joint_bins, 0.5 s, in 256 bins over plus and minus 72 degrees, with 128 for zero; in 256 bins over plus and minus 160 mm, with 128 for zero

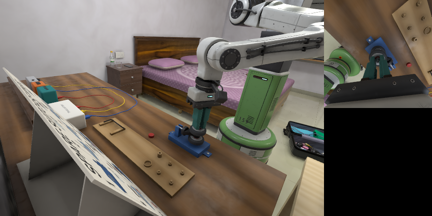R joints -77 82 105 104 -78 -78 75, 713 165 96, 0 0 -100, 97 -26 0, 14. Torso joints 417. Camera 1093 462 370, -54 -72 -44, -82 57 7

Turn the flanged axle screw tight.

129 130 129 128 127 129 227 0 127
